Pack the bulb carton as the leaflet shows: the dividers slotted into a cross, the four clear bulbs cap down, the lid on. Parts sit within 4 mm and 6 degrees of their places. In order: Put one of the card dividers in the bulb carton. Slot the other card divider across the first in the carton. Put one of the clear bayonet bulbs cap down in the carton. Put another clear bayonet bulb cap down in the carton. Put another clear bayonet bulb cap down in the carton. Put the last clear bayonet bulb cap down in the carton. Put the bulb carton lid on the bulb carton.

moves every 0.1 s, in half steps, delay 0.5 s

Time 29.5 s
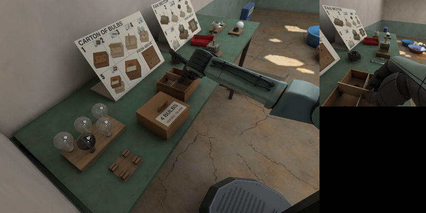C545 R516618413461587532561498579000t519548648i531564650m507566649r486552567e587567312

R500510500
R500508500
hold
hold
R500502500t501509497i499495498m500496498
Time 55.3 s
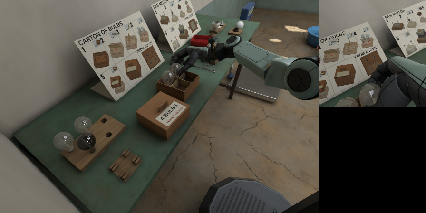C545 R509613430422558475469499595052t519519649i531588650m508591650r487551567e585563335

Rt500499500i500501500m500501500
Rt500497500i500503500m500503500
Rt500493500i500508500m500507500r500499504
Rt500496500i500508500r500499506
Rt500499500m500504500r500498509
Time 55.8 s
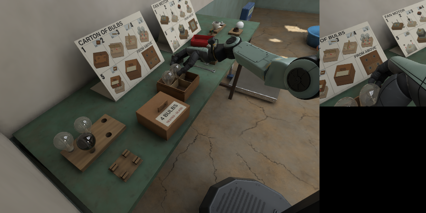C545 R509613430422558475469499595055t519517649i531589650m508592650r487551567e585563335

Rm500501500r500499507
Rt500502500r500499506
R500488500
R500468500r500500502
R490448493500496500500t500498500i500502500m500502500
R479434485500492500500
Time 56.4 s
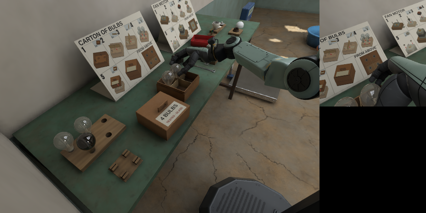C545 R509613430422558475469499595068t519512649i531598650m509599650r487549573e585563335

R458440467500486500500
R435460450498480500500
R422478439498476502500
R418488436498476504500
R418494436498478504500
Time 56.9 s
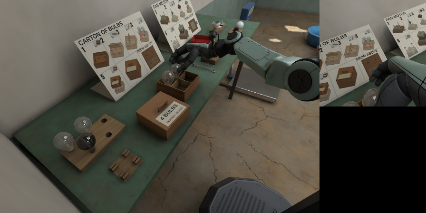C545 R509607429422558474468499595067t519513649i531599650m509599650r487548579e585564334

R418496436498480504500
R418496436498480504500
R418498434500480502500
R418498434500482500500
R418498434500482500500
